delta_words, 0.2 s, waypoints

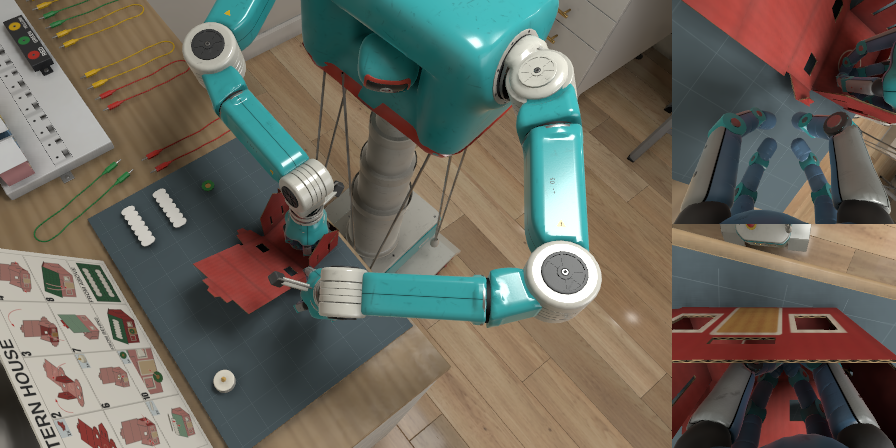R -20 995 478, -1 100 -3, 8 -3 -100, 0, tips 0 -3 123, 6 0 123, 0 4 123, -6 0 123. L 4 937 353, -16 93 33, -50 -37 78, 25, tips 0 19 123, 19 0 123, 0 -19 123, -19 0 123. Base. Camera 1017, 3 88 47, 100 -4 0

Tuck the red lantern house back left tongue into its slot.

R right 2 down 11 away 3 tipaway 1t500529475i462500461m500463461r539500461 L left 7 down 10 near 19 tipaway 2 cw 18 tipleft 20 close 1t500500501i501500500m500500500r499500500 B501500500
